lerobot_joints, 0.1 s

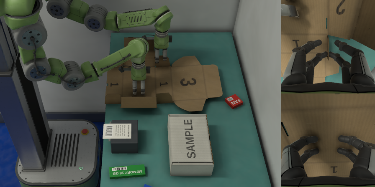R joints -23 -3 39 69 132 132 66, 471 -29 1, 1 1 -100, 2 100 1, 47, tips 19 -31 131, 18 32 131, -18 32 131, -18 -32 131. L joints -11 14 45 47 128 135 49, 576 110 69, 0 3 -100, 2 100 3, 33, tips 19 24 147, 18 -25 146, -18 -6 145, -18 7 145. Torso joints 702. Base. Camera 466 -1310 1355, 1 68 -74, 100 -1 0
{"right_j1.pos": -23.3, "right_j2.pos": -3.3, "right_j3.pos": 39.4, "right_j4.pos": 69.1, "right_j5.pos": 131.9, "right_j6.pos": 131.9, "right_j7.pos": 66.0, "right_grip.pos": 37, "right_thumb_x.pos": 18.6, "right_thumb_y.pos": -30.9, "right_thumb_z.pos": 130.6, "right_index_x.pos": 18.4, "right_index_y.pos": 32.0, "right_index_z.pos": 130.5, "right_middle_x.pos": -18.4, "right_middle_y.pos": 31.9, "right_middle_z.pos": 130.8, "right_ring_x.pos": -18.4, "right_ring_y.pos": -32.2, "right_ring_z.pos": 130.5, "left_j1.pos": -10.9, "left_j2.pos": 13.6, "left_j3.pos": 45.5, "left_j4.pos": 47.2, "left_j5.pos": 127.7, "left_j6.pos": 135.2, "left_j7.pos": 48.6, "left_grip.pos": 26, "left_thumb_x.pos": 18.8, "left_thumb_y.pos": 24.1, "left_thumb_z.pos": 146.5, "left_index_x.pos": 18.4, "left_index_y.pos": -24.7, "left_index_z.pos": 146.5, "left_middle_x.pos": -18.4, "left_middle_y.pos": -6.4, "left_middle_z.pos": 144.9, "left_ring_x.pos": -18.4, "left_ring_y.pos": 7.2, "left_ring_z.pos": 144.9, "t1.pos": 702.5, "forward.pos": 0.0, "left.pos": 0.0, "turn_left.pos": 0.0}

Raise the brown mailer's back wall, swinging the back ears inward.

{"right_j1.pos": -23.2, "right_j2.pos": -2.8, "right_j3.pos": 37.5, "right_j4.pos": 68.6, "right_j5.pos": 133.2, "right_j6.pos": 129.7, "right_j7.pos": 67.6, "right_grip.pos": 46, "right_thumb_x.pos": 17.8, "right_thumb_y.pos": -32.8, "right_thumb_z.pos": 131.7, "right_index_x.pos": 18.4, "right_index_y.pos": 40.2, "right_index_z.pos": 135.3, "right_middle_x.pos": -18.4, "right_middle_y.pos": 31.6, "right_middle_z.pos": 131.7, "right_ring_x.pos": -18.4, "right_ring_y.pos": -35.3, "right_ring_z.pos": 134.3, "left_j1.pos": -11.1, "left_j2.pos": 9.6, "left_j3.pos": 49.8, "left_j4.pos": 48.6, "left_j5.pos": 125.1, "left_j6.pos": 138.9, "left_j7.pos": 46.2, "left_grip.pos": 26, "left_thumb_x.pos": 18.8, "left_thumb_y.pos": 24.0, "left_thumb_z.pos": 146.6, "left_index_x.pos": 18.4, "left_index_y.pos": -24.2, "left_index_z.pos": 147.2, "left_middle_x.pos": -18.4, "left_middle_y.pos": 10.1, "left_middle_z.pos": 136.4, "left_ring_x.pos": -18.4, "left_ring_y.pos": -9.1, "left_ring_z.pos": 136.0, "t1.pos": 701.5, "forward.pos": -0.2, "left.pos": -0.2, "turn_left.pos": 0.0}
